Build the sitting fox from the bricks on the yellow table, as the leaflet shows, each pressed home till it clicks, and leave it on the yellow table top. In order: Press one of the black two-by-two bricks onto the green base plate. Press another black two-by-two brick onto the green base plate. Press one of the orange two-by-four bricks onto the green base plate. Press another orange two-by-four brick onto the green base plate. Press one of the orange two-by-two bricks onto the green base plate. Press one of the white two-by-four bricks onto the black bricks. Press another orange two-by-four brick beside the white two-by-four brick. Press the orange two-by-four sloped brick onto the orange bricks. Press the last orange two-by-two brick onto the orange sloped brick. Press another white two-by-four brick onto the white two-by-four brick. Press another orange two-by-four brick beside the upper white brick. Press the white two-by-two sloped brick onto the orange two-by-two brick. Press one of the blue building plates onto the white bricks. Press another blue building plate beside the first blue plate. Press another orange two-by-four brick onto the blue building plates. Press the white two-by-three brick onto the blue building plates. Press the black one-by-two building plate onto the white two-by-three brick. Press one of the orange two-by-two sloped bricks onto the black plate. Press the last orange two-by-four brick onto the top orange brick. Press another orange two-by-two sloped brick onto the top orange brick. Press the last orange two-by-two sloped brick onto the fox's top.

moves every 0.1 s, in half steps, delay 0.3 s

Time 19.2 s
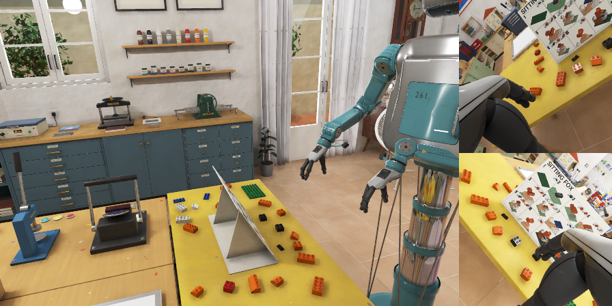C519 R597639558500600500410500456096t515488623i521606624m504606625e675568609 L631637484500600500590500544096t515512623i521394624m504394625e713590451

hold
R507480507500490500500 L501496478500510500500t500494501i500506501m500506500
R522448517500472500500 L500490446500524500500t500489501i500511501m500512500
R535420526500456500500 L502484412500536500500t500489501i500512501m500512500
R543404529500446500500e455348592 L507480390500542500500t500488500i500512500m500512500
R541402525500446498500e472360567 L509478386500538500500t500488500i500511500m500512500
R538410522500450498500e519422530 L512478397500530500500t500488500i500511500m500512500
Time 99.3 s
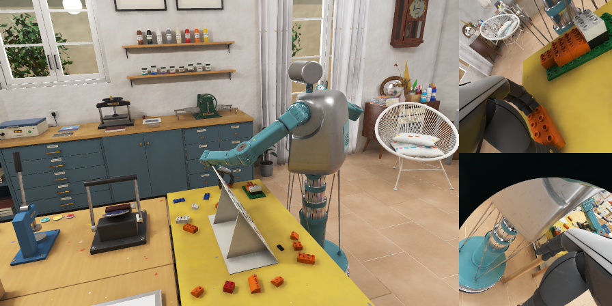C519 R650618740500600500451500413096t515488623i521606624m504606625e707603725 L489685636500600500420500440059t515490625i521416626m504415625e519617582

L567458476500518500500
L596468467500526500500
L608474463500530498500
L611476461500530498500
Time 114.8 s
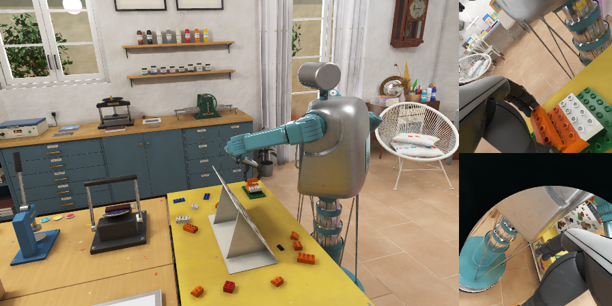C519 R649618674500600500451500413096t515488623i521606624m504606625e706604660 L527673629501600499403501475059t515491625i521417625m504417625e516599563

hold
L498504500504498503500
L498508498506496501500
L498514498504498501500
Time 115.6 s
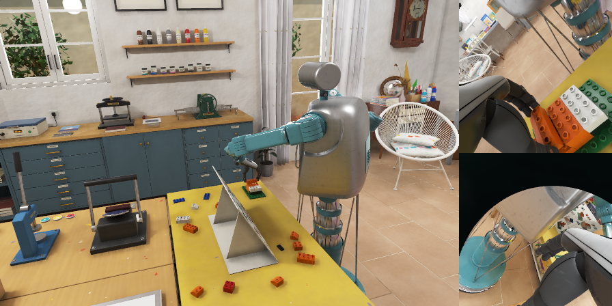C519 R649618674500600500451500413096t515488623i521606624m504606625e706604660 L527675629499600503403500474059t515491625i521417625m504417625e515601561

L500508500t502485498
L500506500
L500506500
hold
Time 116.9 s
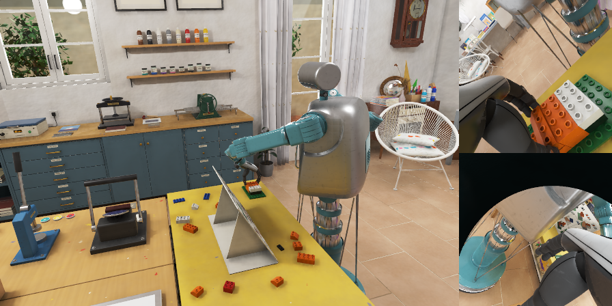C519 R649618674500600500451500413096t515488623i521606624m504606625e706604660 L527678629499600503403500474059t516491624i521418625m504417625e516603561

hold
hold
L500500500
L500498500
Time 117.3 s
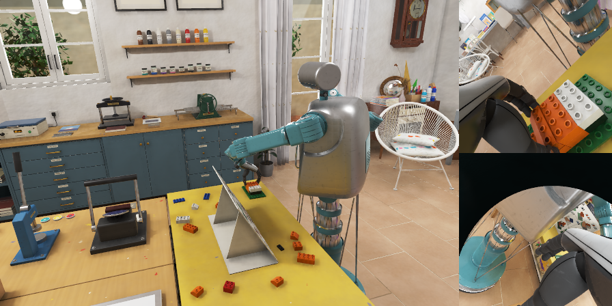C519 R649618674500600500451500413096t515488623i521606624m504606625e706604660 L527678629499600503403500474059t516491624i521418625m504417625e516603562

L500498500
hold
L502500502500502500500
L502504502
hold
L500506498
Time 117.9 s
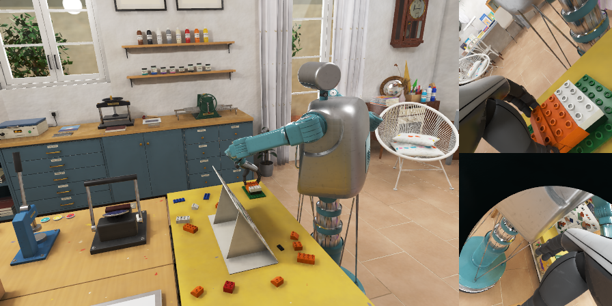C519 R649618674500600500451500413096t515488623i521606624m504606625e706604660 L527678629499600503403500474059t516491624i521418625m504417625e516603562

hold
hold
L500506500t500480498i500512499
L500510500t501471496i499518498m500508499
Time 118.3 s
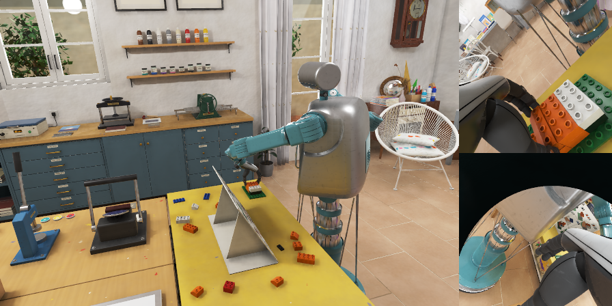C519 R649618674500600500451500413096t515488623i521606624m504606625e706604660 L527679629499600503403500475059t516491624i521418625m504417625e517603562

L500516500t501469495i499519497m500509498
L500522500t501468494i499520497m500510498
L500528498
L500534498
L500530498
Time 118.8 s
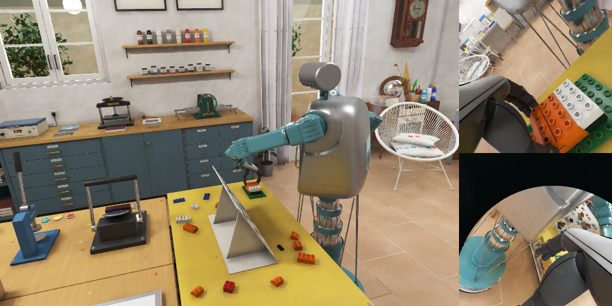C519 R650618674499600500451500413096t515488623i521606624m504606625e706604660 L527679629499600503403500475057t516491624i521419625m504418624e517604562

hold
hold
L498514498
L498500498t501475498i500515499m500507500e496492499
L498500500t500492500i500505500m500503500
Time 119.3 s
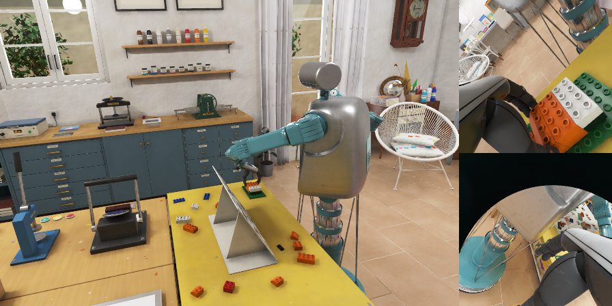C519 R650618674499600500451500413096t515488623i521606624m504606625e706604659 L527680629499600503403500475057t516491624i521419625m504418624e518605563

L500500500t500501500i500500499m500500499
Lt500502499i500500499m500500499
Lt500502500i500499500m500499500
Lt500502500i500498500m500498500
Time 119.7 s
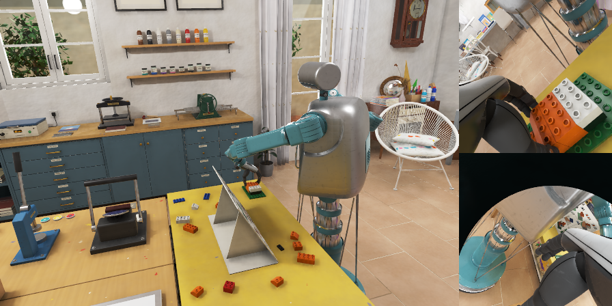C519 R649618674500600500451500413096t515488623i521606624m504606625e706604660 L527680629499600503403500475060t516492624i521418625m504417625e517603563

L500500500t500505500i500494500m500494500
Lt500503500i500494500m500494500
Li500496501m500496501
Lt500499501
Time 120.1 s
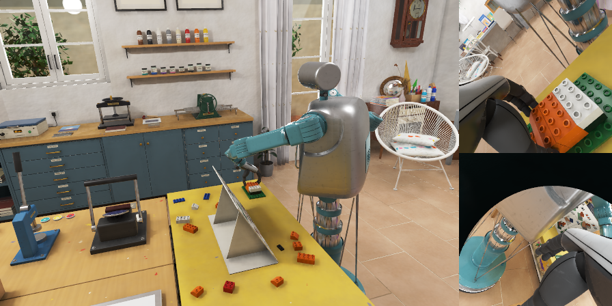C519 R649618674500600500451500413096t515488623i521606624m504606625e706604660 L527680629499600503403500475064t515495624i521416625m504416624e517603563

L500496498t500495501i500506501m500503501
L501474494500498500500t500489500i500512500m500509500
L503454482500494500500t500488500i500511500m500512500
L512462445500484500500t500499500i500499500m500501500
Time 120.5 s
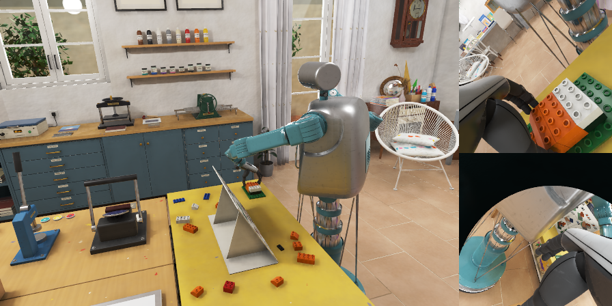C519 R649618674500600500451500413096t515488623i521606624m504606625e706604660 L527680629499600503403500475070t515496624i521412626m504411625e517603562

L523482405500472500500t500493500i500504500m500503500e453470380
L532496382500466498500t500492499i500506499m500503499e462472361
L535500376498464498500t500496500i500505500m500505500e478476362
L535504376498464498500t500496500i500503500m500502500e492476364
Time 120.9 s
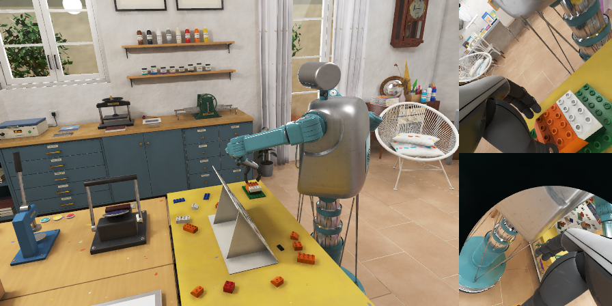C519 R649618674499600500451500413096t515488623i521606624m504606625e706604659 L529673621498600503406499467055t515488625i521419626m504418625e509597547

L532504378498464498500t501488498i500508499m500505500
L534506378499466496500t500501500i500499500m500501500
L534506378500466498500
L534506378500466498500t499507501
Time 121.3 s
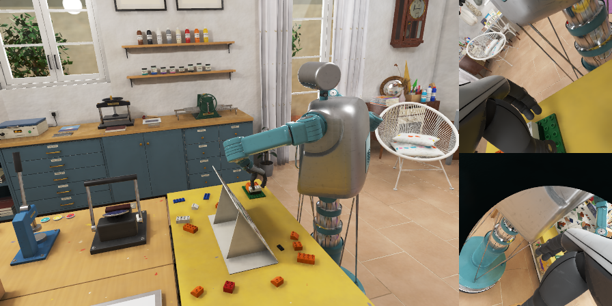C519 R649618674499600500451500413096t515488623i521606624m504606625e706604660 L536673596498600502418500443042t515481624i521425625m504423625e507592518

L534504378498464498500
L534506378498464498500
L534506378498464498500
L534506378498466498500
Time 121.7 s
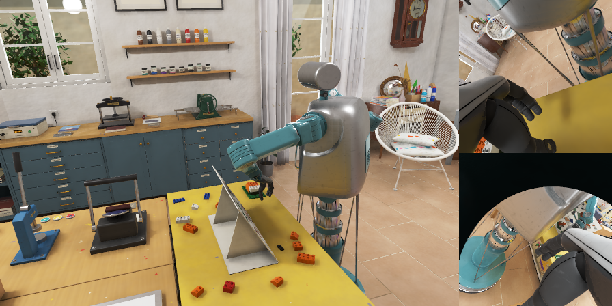C519 R649618674499600500451500413096t515488623i521606624m504606625e706604660 L543674570499600502435501424043t515482624i521424625m504424625e517589489

L534506378498466500500
Re500502500 L534506378498466500500e619442426
L532506378498464498500e611432447
L531506375498464500500e621436459
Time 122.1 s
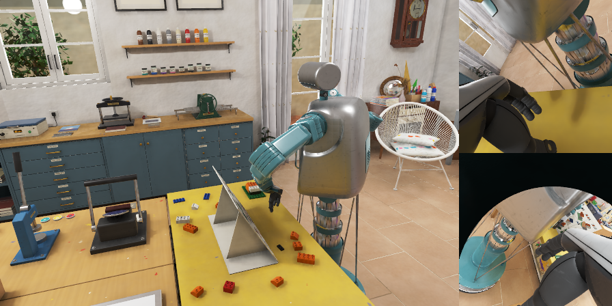C519 R649618674499600500451500413096t515488623i521606624m504606625e706604660 L551675541500600501459501409044t515483624i521424625m504424625e541582465

L529506375498464500500e648460468
L530506377498466500500e670480480
L533506386500468500500e663494497
L529504406500472500500
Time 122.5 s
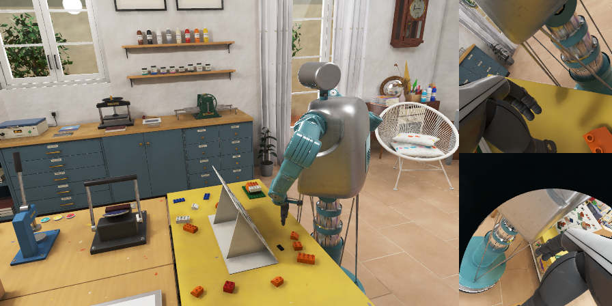C519 R649618674500600500451500413096t515488623i521606624m504606625e706604660 L557676519500600500481500402044t515483624i521424625m504424625e569570456

L521504431500478500500
L509502461
hold
hold
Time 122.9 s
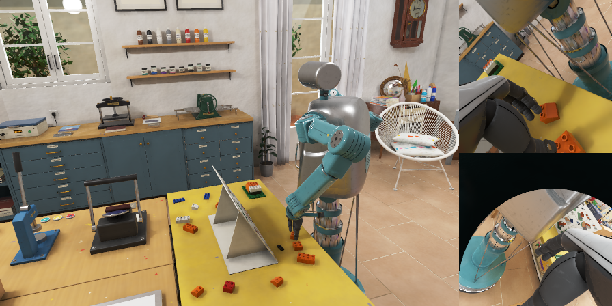C519 R650618674499600500451500413096t515488623i521606624m504606625e706604659 L563677497500600501504501400044t515483624i521424625m504424625e596569456

hold
L500518500498498500500
L500534498
L498538498
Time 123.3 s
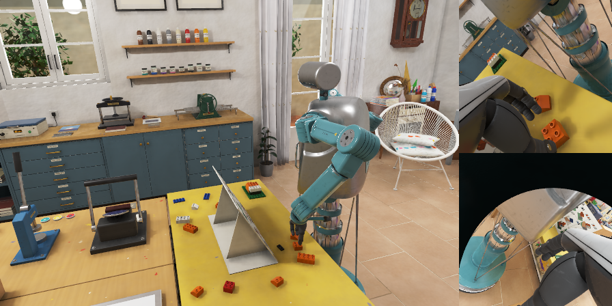C519 R649618674500600500451500413096t515488623i521606624m504606625e706604660 L564677494500600500506500400044t515483624i521424625m504424625e598569457

L500530498t500496500i500503500m500502500e527548507
L500518500t500494500i500505500m500504500e537536509
Lt500494500i500505500m500504500
Lt500495500i500505500m500504500
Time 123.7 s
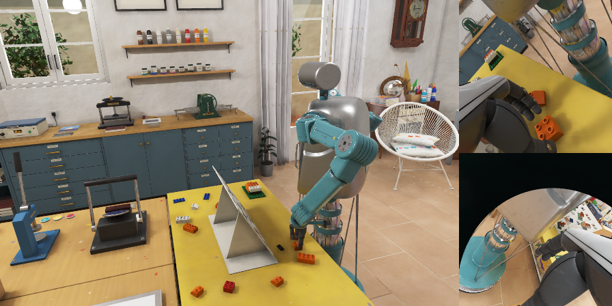C519 R649618674500600500451500413096t515488623i521606624m504606625e706604660 L564683493500600500507500400044t515483624i521424625m504424625e598576457

Lt500496500i500505500m500504500
Lt500496500i500505500m500504500
L500496502t500501500i500501500m500504500
L495474507m500505500e487468496
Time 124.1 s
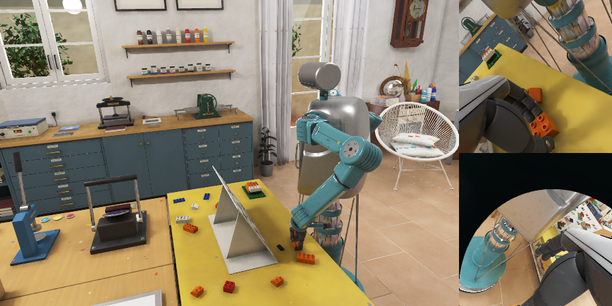C519 R649618674500600500451500413096t515488623i521606624m504606625e706604660 L564685493500600500507500400031t515476624i521430625m504429625e601579457

L484452521500504500500t500495499i500504499m501500500e471450493
L462456554500510500500t501488497i500507498m500500499e431460488
Re502492500 L440474587500512500500t501483496i500510498m500502499
L430488605500512500500
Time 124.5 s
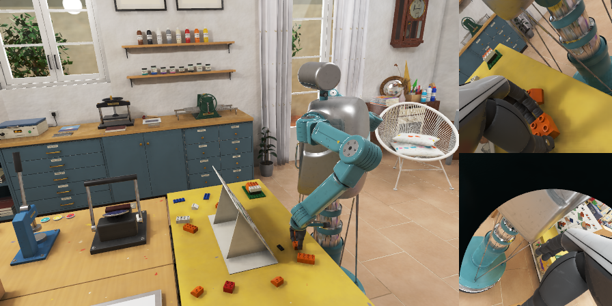C519 R649618674500600500451500413096t515488623i521606624m504606625e706604660 L563681494500600499507499400030t515477625i521432626m504433625e598573456

L434492608500508500500m500504499
L446494598500502500500i499511497
L456494588502496500500
L461494580502494500500
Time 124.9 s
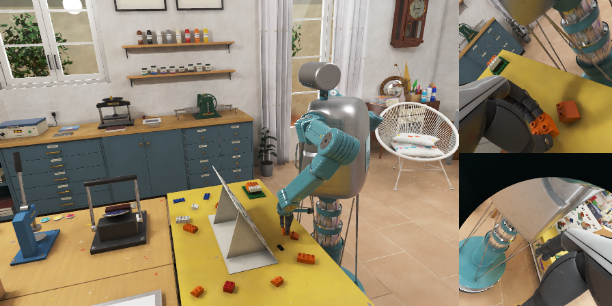C519 R649618674500600500451500413096t515488623i521606624m504606625e706603659 L551676512500600499499499400027t515474624i521432626m504431625e570571455

L463494579502492500500
L465494579500488500500
L466494577500486502500
L465494579500482502500
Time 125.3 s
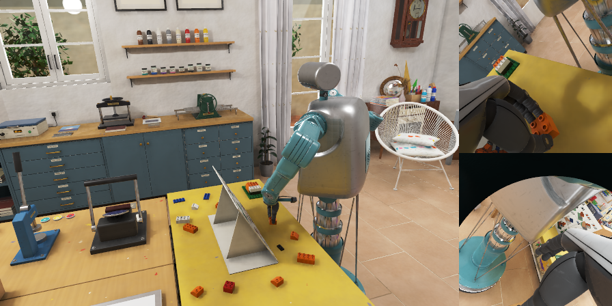C519 R649618674500600500451500413096t515488623i521606624m504606625e706603659 L542675530500600500500500400027t515474624i521433626m504431625e551575460

L467494583500478502500
L466494589500474500500
L465494603500466500500e420542573
L466492620502458500500e420556591
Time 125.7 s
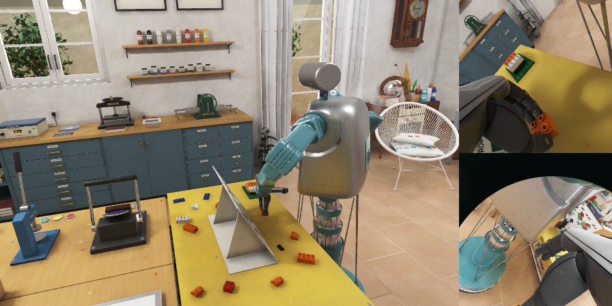C519 R649618674500600500451500413096t515488623i521606624m504606625e706603659 L535674547500600499510499401027t515474624i521433626m504431625e537583468

L471490629502448500500e423566610
L475490630502442502500e430568628
L481492627502438502500
L484492623502434502500
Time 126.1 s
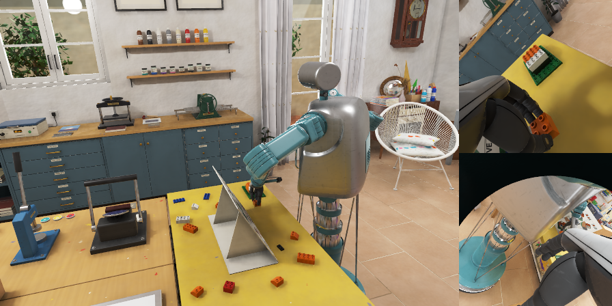C519 R649618674500600500451500413096t515488623i521606624m504606625e706603659 L528672570501600499535499406027t515474624i521433626m504431625e520593487

L489494616500434500500
L493496608500434500500e501554655
L498500601500434500500e515542653
L501500598500432500500e528530649
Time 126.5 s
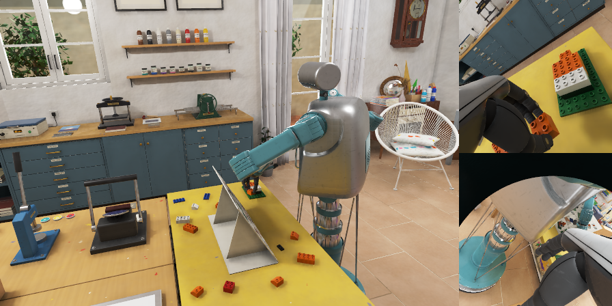C519 R649618674500600500451500413096t515488623i521606624m504606625e706603659 L523671597500600500572500431027t515474624i521433626m504431625e512608517

L503500594498434500500e543526642
L504500590500434502500e555524634
L507502587500434502500e567518626
L508506577500440500500e566498616
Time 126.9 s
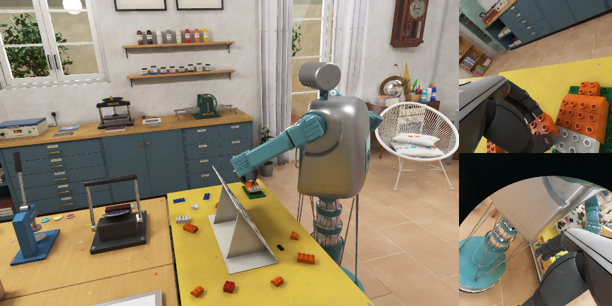C519 R649618674500600500451500413096t515488623i521606624m504606625e706603659 L523670618501600501596500473027t515474624i521433626m504431625e517615548

L508518554500456500500e552488585
L503528531500474502500t503486497
L500522512500488502500
hold
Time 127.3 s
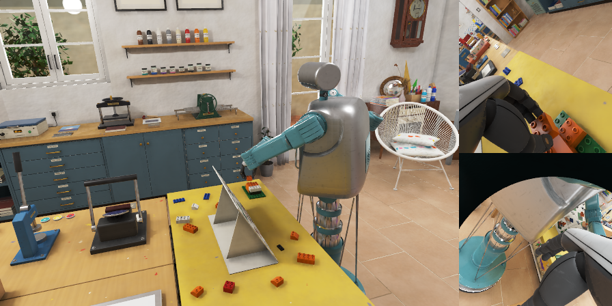C519 R649618674500600500451500413096t515488623i521606624m504606625e706603659 L524671635501600500599499517027t515474624i521433626m504431625e530616571

L500502500
hold
hold
hold
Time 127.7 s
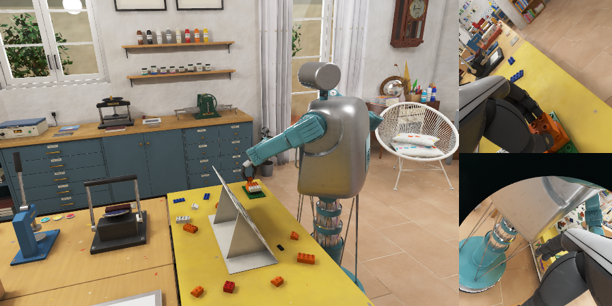C519 R649618674500600500451500413096t515488623i521606624m504606625e706603659 L524674638500600500597500525027t516474624i521433626m504432625e533616574

L502506500502502500500
L502512498504504503500
L500512498
L500510498t501486496m500504498
hold
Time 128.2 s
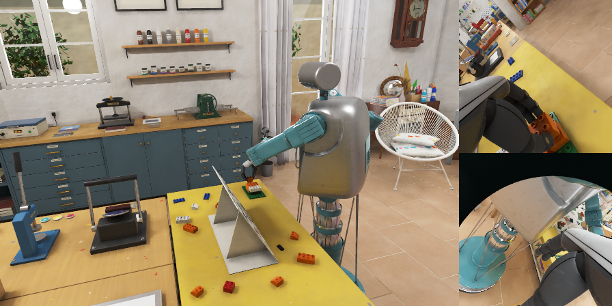C519 R649618674500600500451500413096t515488623i521606624m504606625e706603659 L525675638499600501597500524027t516474624i521433626m504432625e533617574

L502504498
hold
L500504498
L498504500
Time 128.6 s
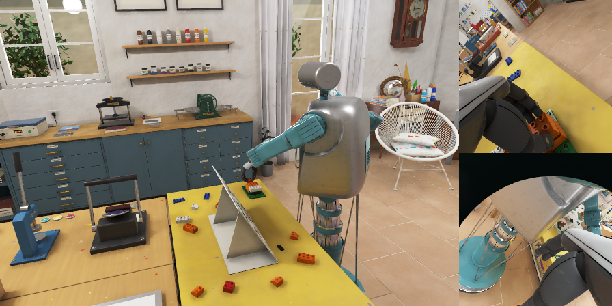C519 R649618674500600500451500413096t515488623i521606624m504606625e706603659 L525677638498600501597501523027t516474624i521433626m504432625e533618573

L498506500
L500504500
hold
hold
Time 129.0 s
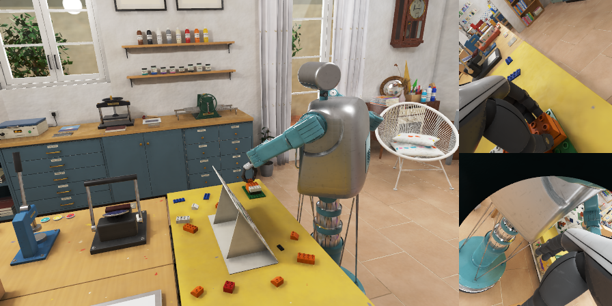C519 R649618674500600500451500413096t515488623i521606624m504606625e706603659 L525678637498600501597501523027t516474624i521433625m504432624e533618573

L500506500t501479494i500515495m500506498
L500510500t502474492i500518494m500507498
L500514500m501508498
L500518500t502473491i499518494
L500520500
L500522500
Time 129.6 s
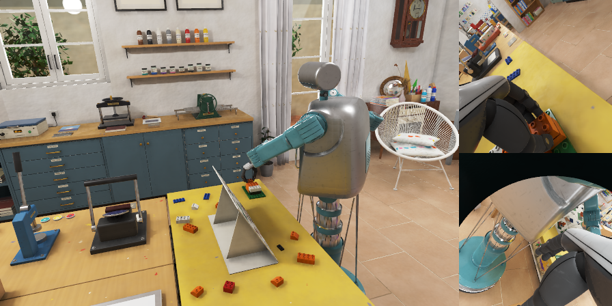C519 R650618674499600500451500413096t515488623i521606624m504606625e706603659 L525678638498600502597501523026t515474624i522434625m504433624e534618573

L500522500
hold
hold
L500510498
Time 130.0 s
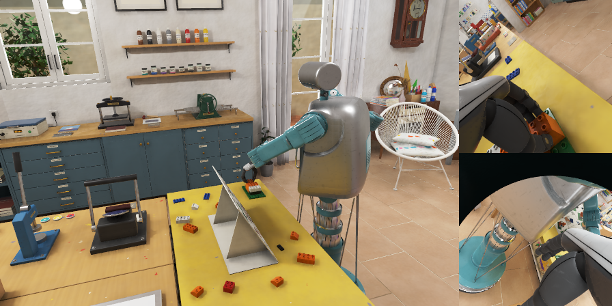C519 R650618674499600500451500413096t515488623i521606624m504606625e706603659 L525679638498600502597502524025t515474624i521434625m504433624e534618573

L500500498t502479494i499513496m500505498
L500500500t500493498i500505499m500502499
Lt500501500i500499500m500499500
Lt500501500m500499500
Lt500501500i500499500m500498500
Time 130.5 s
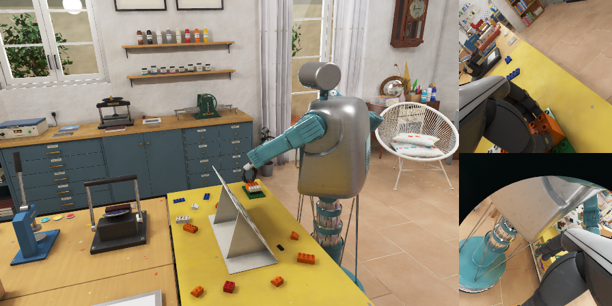C519 R649618674500600500451500413096t515488623i521606624m504606625e706603659 L525679638498600502597501523026t515474624i521433625m504432625e534619573

Lt500502500i500498500m500498500
Lt500503500i500496500m500497500
Lt500503500m500498500
hold
Li500499500m500499500
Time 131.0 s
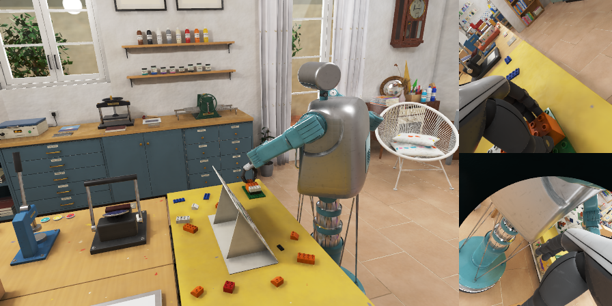C519 R649618674500600500451500413096t515488623i521606624m504606625e706603659 L525679638498600501597501523033t515477624i521430625m504429625e534619573

L500494498t500503500i500497500m500497500
L497474493t500504500i500496500m500496500
L491456480e469482482
L475464445e450488448
L460486407e441498412
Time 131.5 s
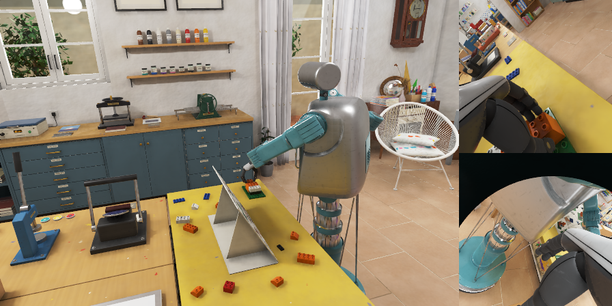C519 R649618674500600500451500413096t515488623i521606624m504606625e706603659 L525678637498600501597501523039t515480624i521426625m504426625e533618572

L452500386498500498500e442502392
L452504384e449498387
L453510388e461496389
L456520395496500497500e472494395
